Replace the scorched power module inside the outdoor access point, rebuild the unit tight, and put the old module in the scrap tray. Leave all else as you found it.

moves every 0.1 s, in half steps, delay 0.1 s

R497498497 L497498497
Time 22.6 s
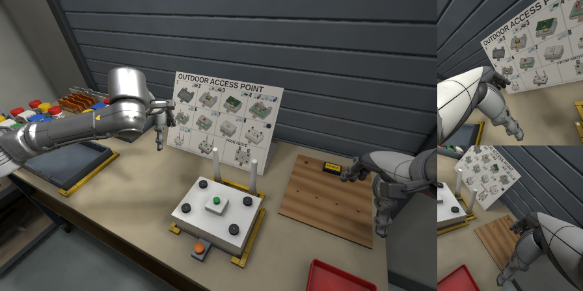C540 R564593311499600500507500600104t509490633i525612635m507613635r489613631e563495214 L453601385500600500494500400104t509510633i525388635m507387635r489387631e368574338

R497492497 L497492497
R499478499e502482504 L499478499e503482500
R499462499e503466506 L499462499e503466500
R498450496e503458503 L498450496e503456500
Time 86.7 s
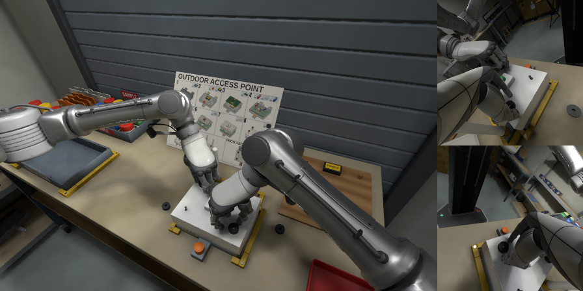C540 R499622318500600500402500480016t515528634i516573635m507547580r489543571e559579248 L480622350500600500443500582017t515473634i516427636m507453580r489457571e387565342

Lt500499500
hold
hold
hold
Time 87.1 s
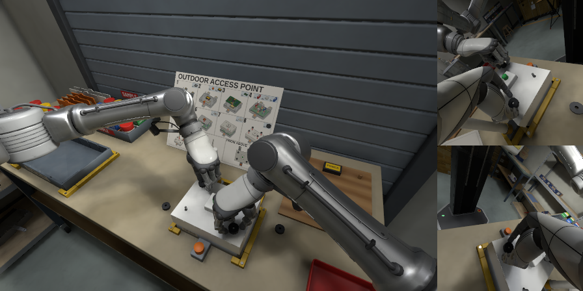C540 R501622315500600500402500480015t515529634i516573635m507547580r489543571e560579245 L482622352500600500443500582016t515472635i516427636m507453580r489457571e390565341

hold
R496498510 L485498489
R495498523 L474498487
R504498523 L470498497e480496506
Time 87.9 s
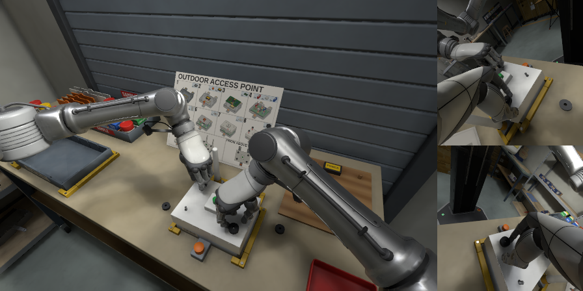C540 R503622318500600500402500480016t515529634i516574636m507547580r489543571e560579246 L478622354500600499443501582017t515471634i517424636m507453580r489457571e388564342

R465500479 L532500475i500507499
R464498527 L489498457i500502499
R481496556 L452498458
R507496548 L444500486e450502513
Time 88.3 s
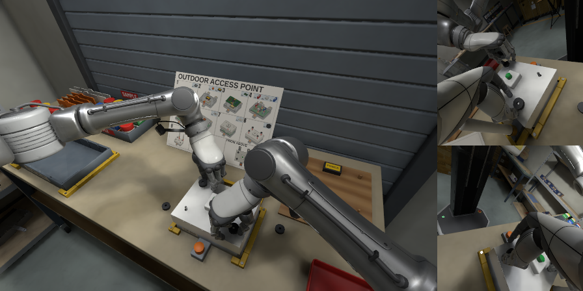C540 R499622313500600500402500481019t514524635i516573635m507547580r489543571e560580245 L485622351500600500443500582020t514476635i516428635m507453580r489457571e392564341

R532496516t501504500 L463498520t501492499
R533498471t500501500 L510496539
R513500441 L545496537t500499500
R485500451 L548498510t500501500i499503500
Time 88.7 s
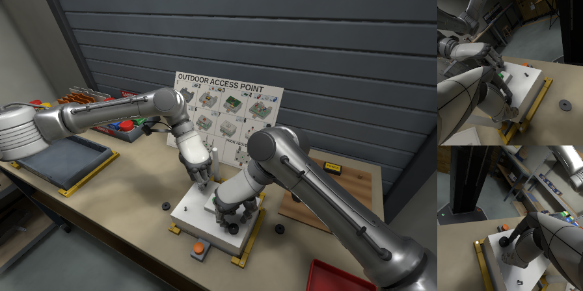C540 R503622317500600500402500480015t515529634i516574635m507547580r489543571e560579246 L478622353500600500443501582016t515471634i517424636m507452580r489457571e387564342

R463500482 L527500476i500506500
R461498527 L486498459i500501500
R482496557 L450498459
R509496549 L449500485e454504512
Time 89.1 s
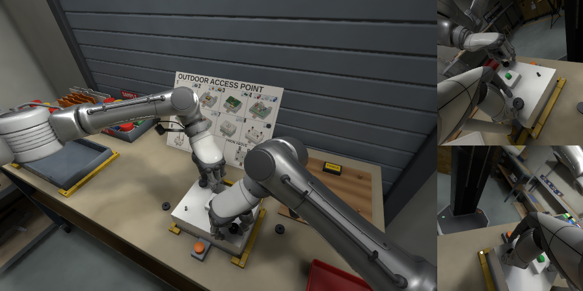C540 R499622314500600500402500481020t514523635i516573635m507547580r489543571e560580245 L484622351500600500443500582019t514476635i516428636m507453580r489457571e392564341

R533498517t501505499 L467498521t501493499e486496503
R534498469t500501500 L509496541t500498500e539492493
R513500439 L544498538
R484500450 L547498508
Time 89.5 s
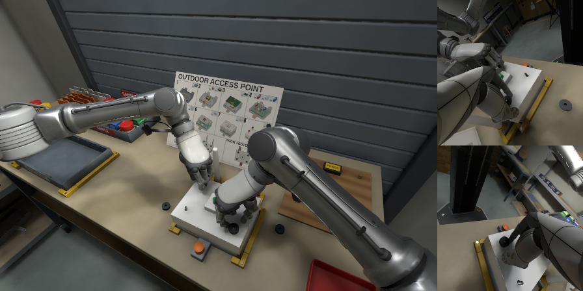C540 R503622318500600500402500480015t515529634i516575636m507547580r489543571e560579246 L478622354500600500443501582017t515471634i516423636m507453580r489457571e387564342

R463500482 L527500476i500506499
R467498527 L483498465i500502500
R489496553 L451498468
R502494530 L466496490
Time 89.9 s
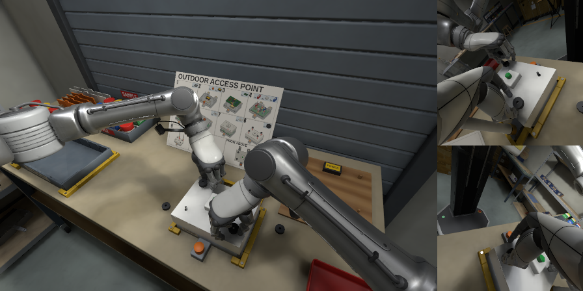C540 R500622313500600500402500480019t514525635i516573635m507547580r489543571e560580245 L484622352500600500443500582017t514474635i516428635m507453580r489457571e392564341

R510492490t501504499 L499492513t501496499
R512494478 L515492511t500499500
hold
hold
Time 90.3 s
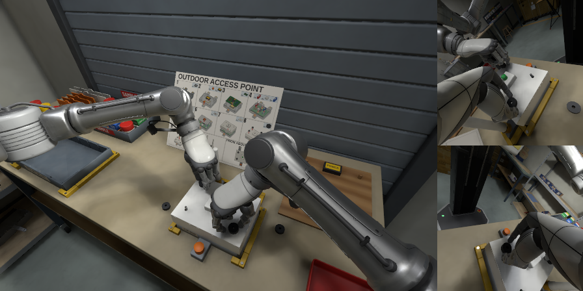C540 R501621316500600500402500480015t515529634i516573635m507547580r489543571e560579245 L481621352500600500443500582014t515471634i516428636m507453580r489457571e389564342

Rt500499500
hold
hold
hold
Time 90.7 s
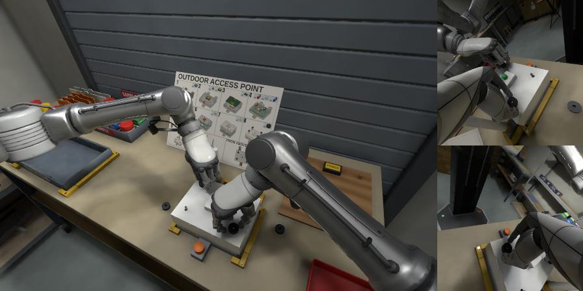C540 R501621316500600500402500480015t515528634i516573635m507547580r489543571e560579246 L481621352500600500443500582015t515471635i516428636m507453580r489457571e389564341

hold
Ri500499500 Lt501497500i500502500
Rt500504500i500495500 Lt501494500i500505500
Li500505500
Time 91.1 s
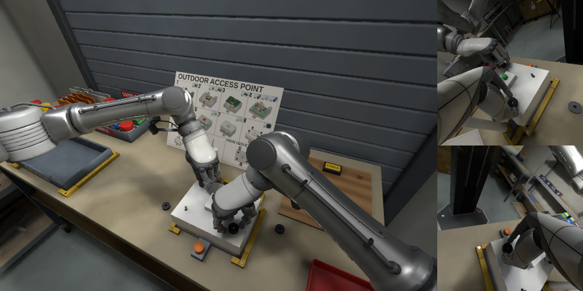C540 R501621316500600500402500480015t515528634i516573635m507547580r489543571e560579245 L481621352500600500443500582014t515471635i516428636m507453580r489457571e390564341

Ri500495500 Lt500499500i500506500
Rt500499500i501495500 Lt501495498i501505498
Rt500502500i500498500 Lt501489497i502510497m500500497r500499497
Rt501508499i501493498m500500498r500500499 Lt502482495i502513495r500500497
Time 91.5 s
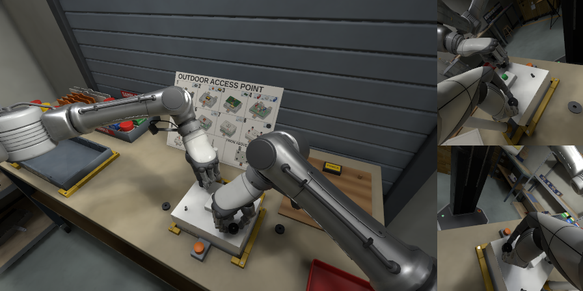C540 R501621316500600500402500480011t515530634i516568636m507547580r489543571e560579246 L481621352500600500443500582011t515469635i516432636m507453580r489457571e390564341

Rt501514496i501489496m500500496r500500497 Lt502484495m500500497r500500497
Rt501515495i502487495 L497496497t502484496i502514496m500500497r500500497
R499494499t501516496i502485496m500500496r500500497 L497492497t501485496m500500497r500500497
R499488499t501515496m500500497r500500497 L497488497t501485496m500500497r500500497
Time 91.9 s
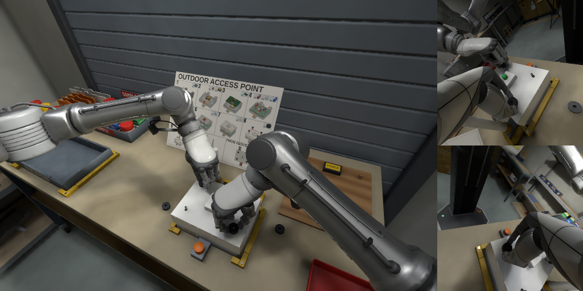C540 R501621316500600500402500480009t515532634i517567635m507547577r489543569e560579246 L481621352500600500443500582009t516467634i516432635m507452576r489457567e390564341

Rt501515497i502485496m500500497r500500497 Lt501485496m500500497r500499497
Rt501514496m500500497r500500497 Lt501485496m500500497r500499497
Rt501514496m500500497r500501497 Lt501485496m500500497r500499497
Rt501514496m500500497r500501497 Lt501485496m500500497
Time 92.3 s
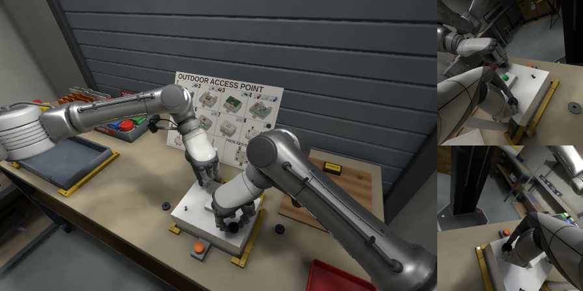C540 R501620316500600500402500480009t515532634i516567636m507547573r489543565e560579246 L481620352500600500443500582009t516467634i517432635m507452572r489456563e389564342

R496496499t501514496m500500497r500501497 L499496499t501485496m500500497r500499498
R497486497t501514496m500501497r500501498 L496486499t501485496m500499497
R500476497t501514496 L494474500t501485496r500498499e503482503
R513472495t501514496r500502499 L483472506t501485496
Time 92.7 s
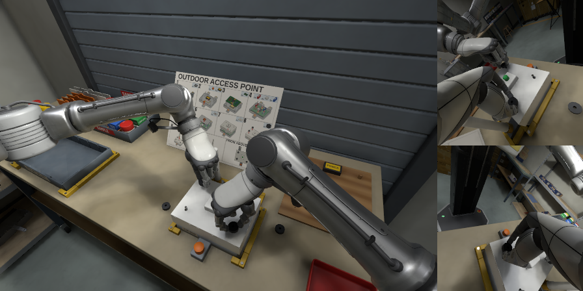C540 R501619316500600500402500480009t515532634i516567636m507547569r489545561e560578246 L481619352500600500443500582009t516467634i517432635m507452569r489455561e389563342

R528476490t501514496m500501499 L465476517t501485496
R555484485t501514496i503485495e516476477 L440486529t501485496
R576494480t501514496e520476464 L419494540t501485496
R583506476t501514496 L412502544t501485495
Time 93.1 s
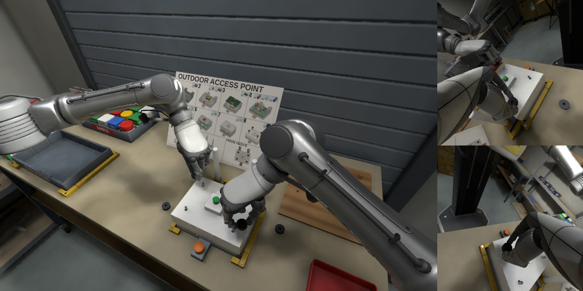C540 R508615314500600500402500480010t515532634i516567636m507549568r489547560e563574242 L474615356500600500443500582009t516467634i517432635m507451568r489453560e383560344

R576518477t501515496 L414512543t501485495
R555544485t501515496 L436536531t501485496
R529568492t501515496 L461562518t501486496e493528496
R511582497t501514496 L483582509t501486496e508536491
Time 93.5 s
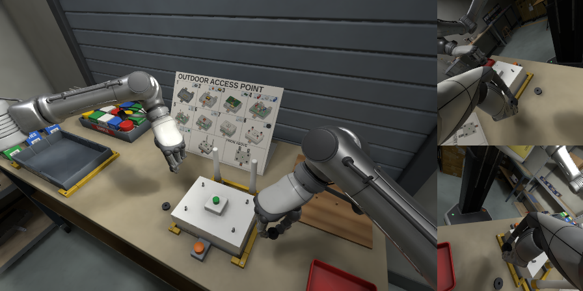C540 R524620310499600500402499480010t515532634i518567636m507549568r489547560e566573234 L457618365501600500443500582009t516467634i517432636m507451568r489453560e371563345

R501584499t501514496 L493588502t501485496e522546491
R497566497t501515496 L497572497t501485496e522540491
R496540499 L497548497t501485496
R497522497 L497526497t501485496
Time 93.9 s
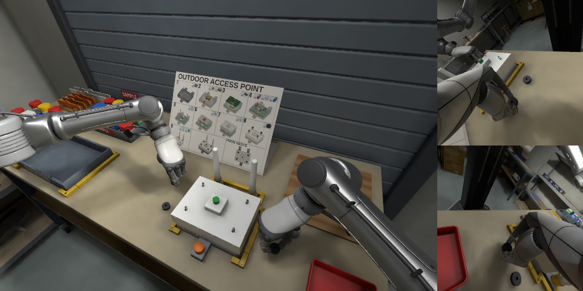C540 R526637309499600500402499480010t515532634i518567636m507549568r489547560e564581233 L456636366500600499443500582009t516467634i517432636m507451568r489453560e372571343

R497514497 L497516497t501485496
R497506497 Lt501485496
L499500499t501485496
Lt501485496
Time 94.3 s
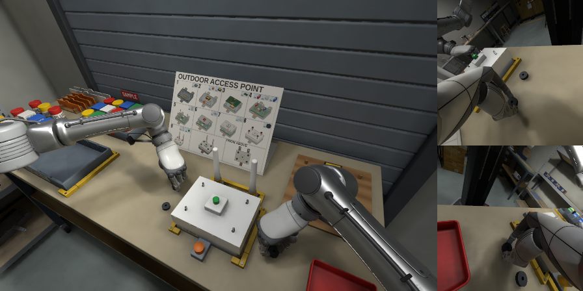C540 R526641309500600500402500480010t515532634i518567636m507549568r489547560e563583233 L455641366500600500443500582009t516467634i517432636m507451568r489453560e373573342

Lt501485496
Rt502512497i501488496 Lt501488497i501511497
Rt500504499i500496499 Lt500495499i500504499
R497498500t500499500i500501500 Lt500501500i500499500
hold
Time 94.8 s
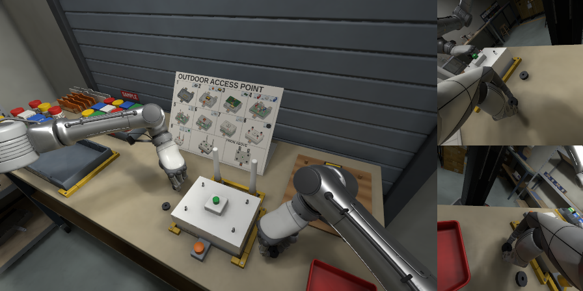C540 R526641309500600500402500480010t515532634i517567636m507549568r489547560e563583233 L456640366500600500443500582009t516467635i516431636m507451568r489453560e373573342

Lt500501500
Rt500499500i500501500 Li500499500
Rt500498500i500502500 Lt500502500i500498500
Rt499494500i500508500m500500502r500499503 Lt499507499i500494499m500500502r500501503
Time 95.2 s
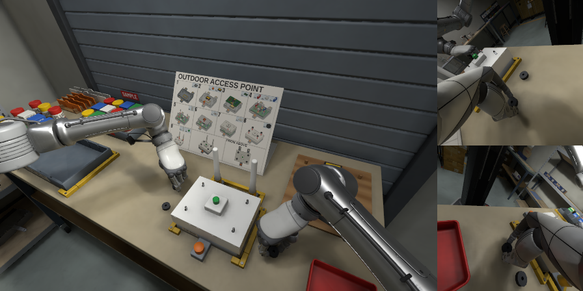C540 R526641309500600500402500480013t515530634i517569636m507549568r489547560e563583233 L456640366500600500443500582012t515469635i517430636m507451568r489453560e373573342

Rt499491500i500510500m500499506r500498506 Lt499509499i500492499m500501506r500503506
Ri499509500r500497507 Lt499510500i500490500r500503507
Rt499497500m499500506r500498507 Lt499510500i500489500m499500506r500502507
Rm499500506 Lt499510500i500489500m499500506
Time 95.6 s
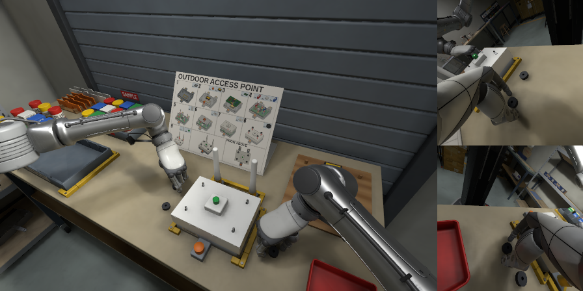C540 R526641309500600500402500480025t514522634i517578636m507548573r489544566e563583233 L456640366500600500443500582024t514477634i517421635m507452573r489456566e373573342

Rt500501500m499499506r500500503 Lt499508500m500501506r500500503
Rm500499504 Lm500501504
Lr500500501
hold
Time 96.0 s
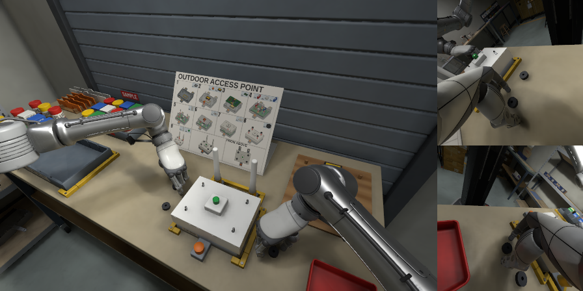C540 R526641309500600500402500480026t514522634i516580636m507547579r489543571e563583233 L456640366500600500443500582040t512488634i516410635m507453580r489456571e373573342

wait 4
R499496499 L497496497
R497488497 L497488497
R497478497500502500500 L499476499
R499470499500512500500 L497452497500494500500
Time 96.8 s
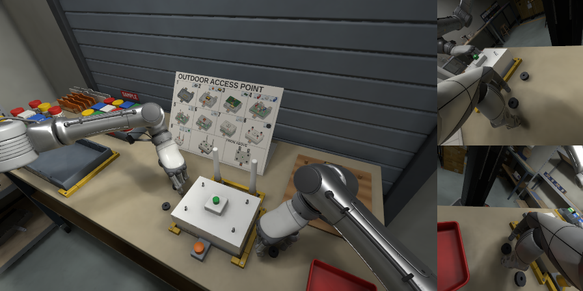C540 R526639309500600500402500480026t514522634i516580636m507547580r489543571e563582233 L456639366500600500443500582040t512488634i516410635m506453580r489457571e373573342

R499466499500524500500 L497430497500490500500
R497466497500532500500 L497412497500486500500e479456511
R497468497500534500500 L498404496500482500500e476450511
R497470497501534501500 L508418488500482500500e485460508
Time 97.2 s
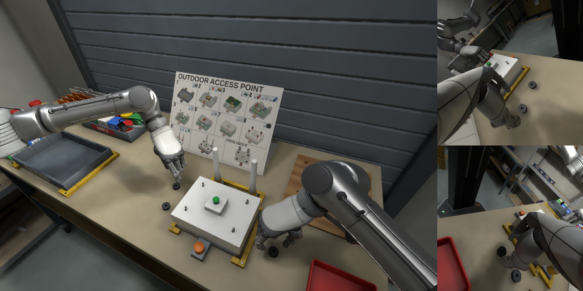C540 R526633309500600500400500499026t514522634i516580636m507547580r489543571e565579229 L456623366500600501436499577040t512488634i516410635m506453580r489457571e368566344

R499470499501534501500 L522440477499482499500e496474504
R497472500500534500500 L544466459499482499500e511486502
R499472499500536500500 L559486446500482500500
R499472499500534500500 L568498435500480500500
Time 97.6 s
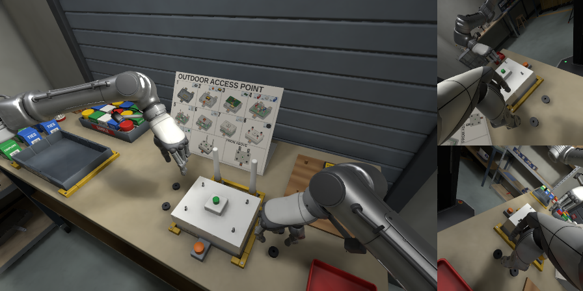C540 R525627309500600500403500525026t514522634i516580636m507547580r489543571e568576222 L463612360500600500426500567040t512488634i516410635m506453580r489457571e366559345

R499470499501534501500 L573498431499480499500
R497470497501534501500 L573498431500482497500
R496470499500534500500 L573498434501482499500e545500496
R499472499501534499500 L566498438501482499500e548498495
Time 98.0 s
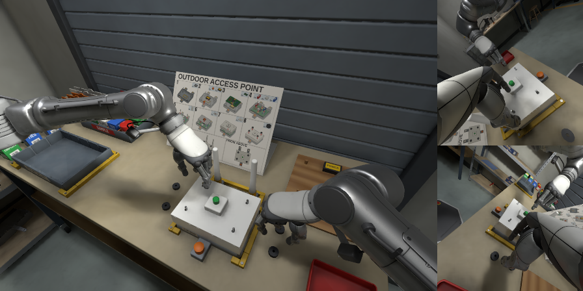C540 R526621309500600500413500549026t514522634i516580636m507547580r489543571e569572215 L479612345499600500417499556040t512488634i516410635m506453580r489457571e373560345

R501474499501534499500 L557498444500484497500e544502494
R504476496500534500500 L541498459500488497500e535504494
R505482494501534501500 L525500474e523498496
R511486494501534501500e503482473 L509500487501496499500e513502498
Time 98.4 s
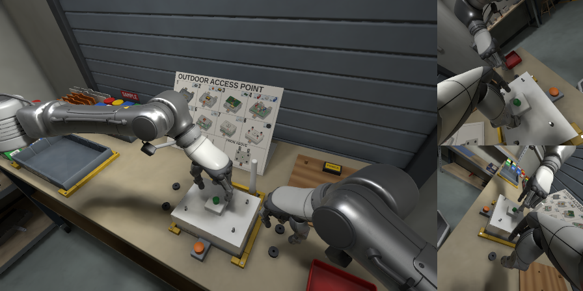C540 R527616309500600500429500570026t514522634i516580636m507547580r489543571e570567210 L491612335500600500412500547040t512488634i517410635m506453580r489457571e382559344

R515490492500534500500 Le507506498
R515494492500530500500
R514498491501522499500
R507498496501512499500
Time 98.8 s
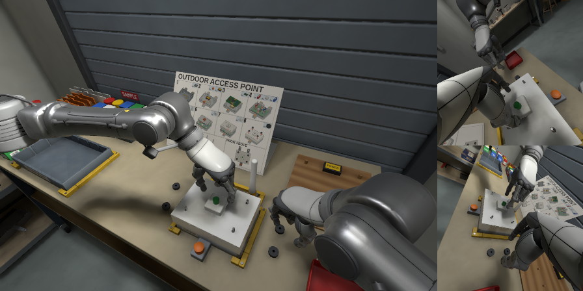C540 R530614308500600500448500585026t514522634i516580636m507547580r489543571e571563204 L492612334500600501411500546040t512488634i517410635m506453580r489457571e383559344

hold
R499498499
hold
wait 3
Li500499501m500500501
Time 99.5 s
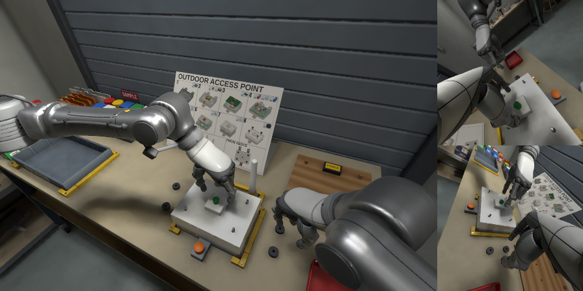C540 R531614307500600500450500587026t514522634i516580636m507547580r489543571e571563202 L492612334500600501411500546040t512488634i517410635m506453580r489457571e383559344

Lt499504501i501494502m500500511
Lt498512500i505486501m499490532
Lt497518499i506483499m499460549
Lt497517498i507486498m500444542
Li505491498m501453522
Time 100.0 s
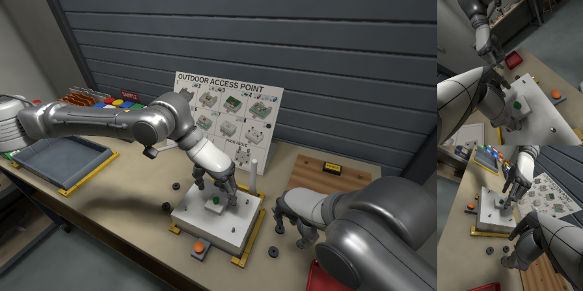C540 R531614307500600500450500587026t514522634i516580636m507547580r489543571e571563202 L492612334500600501411500546063t510499635i521397636m505442614r489457571e383559344

Lm501471503
Li501498500m501485500
hold
hold
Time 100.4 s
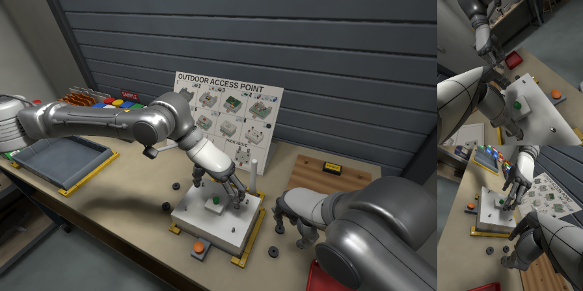C540 R531614307500600500450500587026t514522634i516580636m507547580r489543571e571563202 L492612334500600501411500546104t509510633i526387634m506391635r489457571e383559344

L499506499t501496501i500504501m500502500
L499518499499502499500t501492501i500507501m500506500
L499532499t502490501i500510501m500509500
L499538499t502490500i500510500m500510500
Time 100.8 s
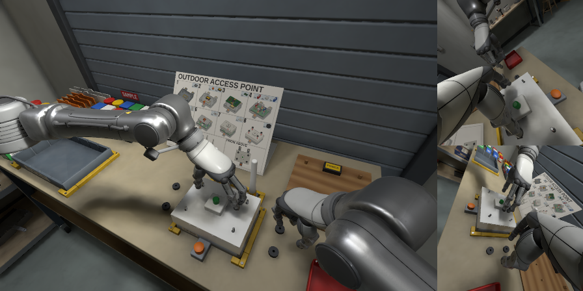C540 R531614307500600500450500587026t514522634i516580636m507547580r489543571e571563202 L492614334500600500411500546099t509506634i525392636m507390635r489457571e383560344

L497532497500502500500t502490500i500510500m500511500
L497522497t502490500i500509499m500511500
L499510499t501495500i500509500m500511500
Lt501496500i500503500m500505500
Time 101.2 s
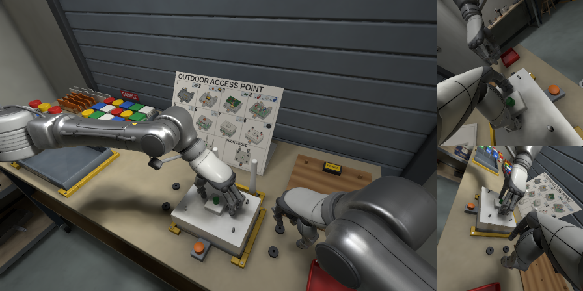C540 R531614307500600500450500587026t514522634i516580636m507547580r489543571e571563202 L492621334500600499412500547073t511493634i525405636m507403636r489457571e383565343

Lt500501500m500500499
Lt500496500i500502500m500501500
Lt500499500i500501500m500502500
Lt501496500i500504500m500505500
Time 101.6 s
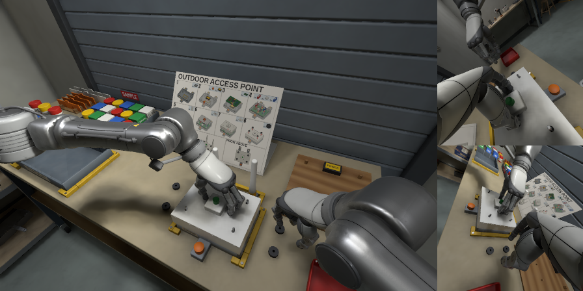C540 R531614307500600500450500587026t514522634i516580636m507547580r489543571e571563202 L492622334500600500412500547064t512489634i525409636m507409635r489457571e384565343

Lt501496500i500504500m500505500
Lt501496500i500504500m500505500
Lt501496500i500505500m500505500
Lt501496500i500505500m500505500
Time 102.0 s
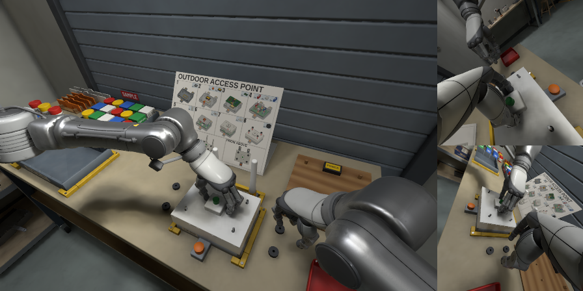C540 R531614307500600500450500587026t514522634i516580636m507547580r489543571e571563202 L492622334500600500412500547055t513486634i525414636m507415635r489457571e384565343

Lt500501500i500505500m500505500
Li500506500m500505500
Li500506500m500505500
Li500506500m500499500
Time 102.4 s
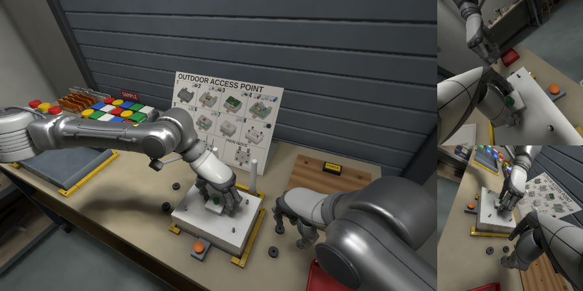C540 R531614307500600500450500587026t514522634i516580636m507547580r489543571e571563202 L492622334500600500412500547049t513486634i525420636m507420635r489457571e384565343

Lt500498500i500502500m500501500
Lt501487499i500506499m500505499r500500499
Lt502476496i499511497m500511497r500500497
Lt502470494i498516496m500514496
R496498499500502500500 Lt502471494r500500497
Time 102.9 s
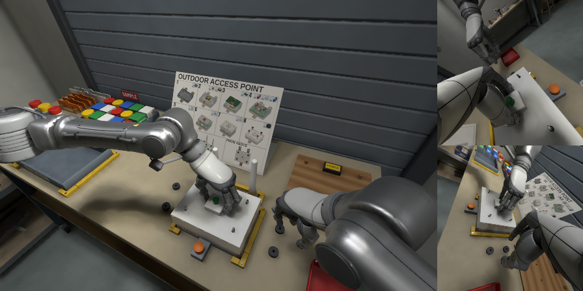C540 R531614307500600500450500587026t514522634i516580636m507547580r489543571e571563202 L492622334500600500412500547045t513484634i526423636m507422635r489457569e384565343

R497498500500510500500 L497490497t502470493i498518495m499515495r500500497
R499498501500518500500 L499480499t502470493r500500497
R500498503500528500500 L497464500t502470493r500500497
R500498503500534500500 L497450500t502469493i498517496r500499497
